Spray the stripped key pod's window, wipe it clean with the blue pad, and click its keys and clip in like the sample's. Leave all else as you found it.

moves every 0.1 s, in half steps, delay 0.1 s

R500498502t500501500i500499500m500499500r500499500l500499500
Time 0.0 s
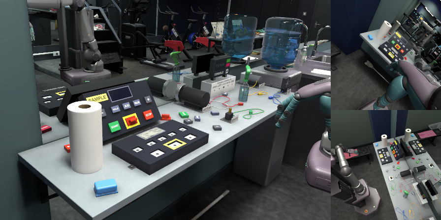C521 R584570409500600500415500553096t515488623i521606624m504606625r487607622l472604602e656519472

R494498523502498498500t500512501i500488501m500488500r500488500l500491505
R484496555504496496500t500511501i500487501l500492504
R471494592505494492500t500514501i500487501m500488500r500489500
R463494617505492490500t500502500i500499500m500499500r500494500l501494502
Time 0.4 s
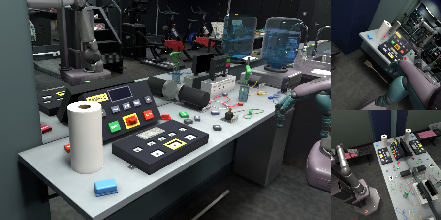C521 R583570413502600501415501552081t515499624i521593625m504596625r488596622l472596607e657518474

R460494631505492490500t500514501i500494501m500497500r500494500l500496502
R458494638507492489500t500505500i500497500m500495500l500497501
R459492640507494491500m500495500r500496500
R461492639506494494500i500499499m500495500r500498500
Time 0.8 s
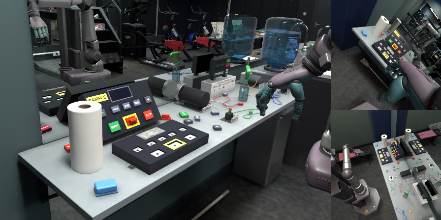C521 R576569434508600505412504548066t515509625i521588626m504590625r488589622l473590609e660516483

R463492641504496496500t500510500i500496500
R465492641504496496500t501525497i500489500m500494499
R467490641t500498500i500501500m500499500
R469492643t500489500i500504500m500501500
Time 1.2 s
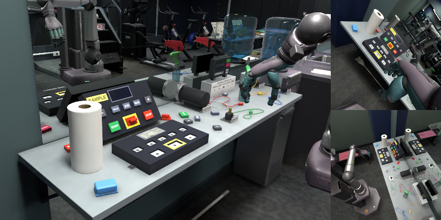C521 R570568457511599507411506546045t516523624i521581626m504585625r488588622l473589609e665516489

R473490644500500502500
R479490646498500504500
R483488646496502506500
R487488645495504508500
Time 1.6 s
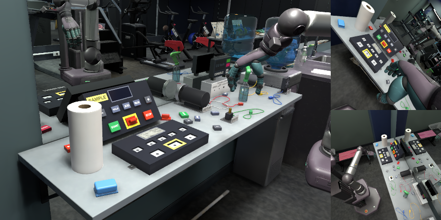C521 R565567479510599507411506545065t515507625i521587626m504587625r488588622l473589609e670516493

R489488645495504510500
R491486647495506510500
R493486643495506510500
R492488633495506508500
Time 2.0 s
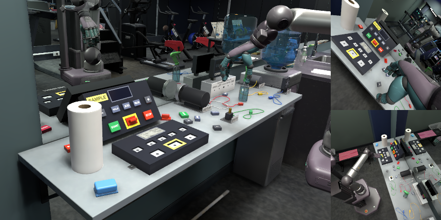C521 R563565503506600504412503547065t515507625i521587626m504587625r488588622l473589609e674516495

R494490609495504508500
R496492583
R498494552498502504500
R500496528
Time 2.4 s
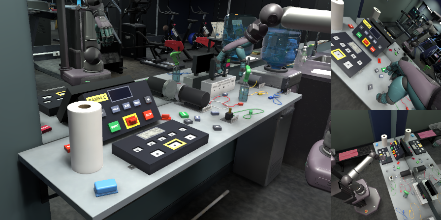C521 R561564520502600501413501549065t515507625i521587626m504587625r488588622l473589609e673516494

hold
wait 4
R504498502
hold
hold
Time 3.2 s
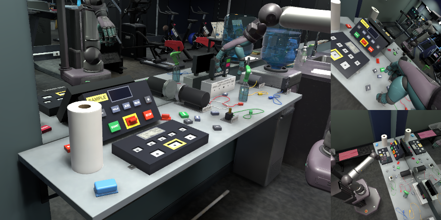C521 R561563522501600501413501550065t515507625i521587626m504587625r488588622l473589609e673516493

hold
hold
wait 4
Re499500490
hold
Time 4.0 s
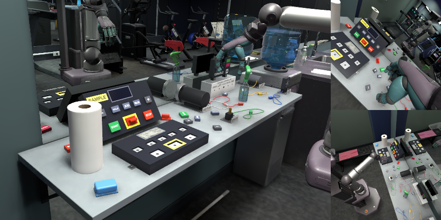C521 R561563522501600501413501550065t515507625i521587626m504587625r488588622l473589609e673516493

hold
Re499500490
hold
hold
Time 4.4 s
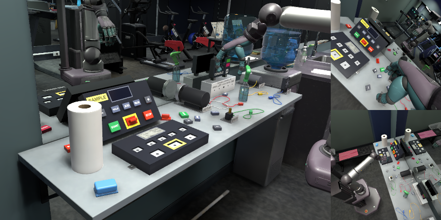C521 R561563522501600501413501550065t515507625i521587626m504587625r488588622l473589609e673516492

Re499500490
hold
hold
Re499500490
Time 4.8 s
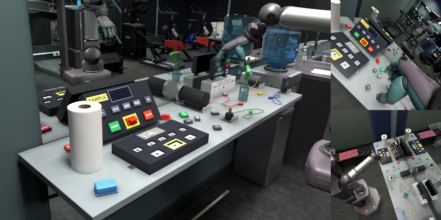C521 R561563522501600501413501550065t515507625i521587626m504587625r488588622l473589609e673516491

R502500506500500502500
R509506537496506506500
R513514571491510515500
R522522607486516521500
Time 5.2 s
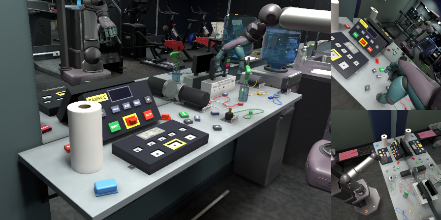C521 R562564524500600500414500551065t515507625i521587626m504587625r488588622l473589609e672516489

R530528630482520527500
R543532639480524530500
R553532640479528534500
R569532635477530538500
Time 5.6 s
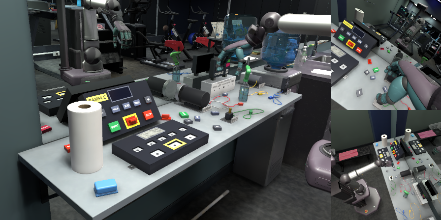C521 R566569544485598490420494560065t515507625i521587626m504587625r488588622l473589609e673516489

R580532628475532540500
R595532619475534542500
R607530610475536542500
R618526599475536544500
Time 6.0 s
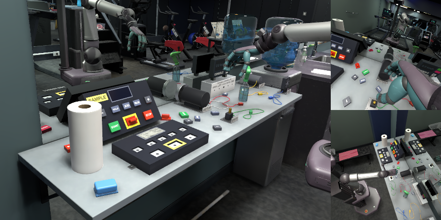C521 R577574564462591482434487574065t515507625i521587626m504587625r488588622l473589609e672516488

R625522591475536544500
R631518582475534544500
R632516576475534544500
R632514574475534544500
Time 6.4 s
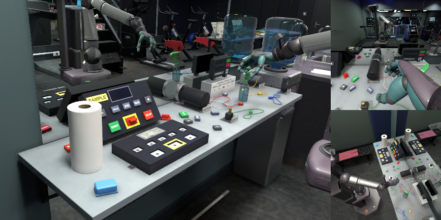C521 R596577579438576479454486587065t515507625i521587626m504587625r488588622l473589609e672516488

R630516576475536544500
R625520585477536546500
R613524594477536546500e449508596
R596532607477536546500
